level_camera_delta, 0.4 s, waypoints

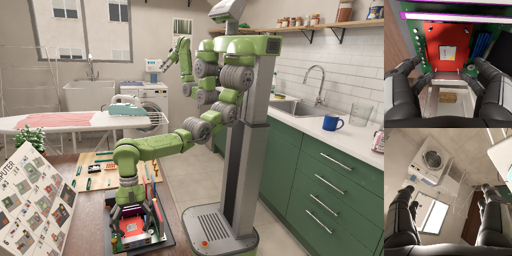R -167 144 1775, -44 62 65, -55 39 -74, 126, tips 18 -74 147, 18 74 147, -18 74 147, -18 -74 147. L -173 577 606, 9 97 -23, 93 0 36, 102, tips 18 59 146, 18 -60 147, -18 -36 146, -18 36 146. Base. Camera 1381, 1 34 94, 100 -4 0

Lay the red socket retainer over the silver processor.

R500500500t500500500i500500500r500500500 L501501500500500499499t500506499i500506500m500485501r500515501 B500500500
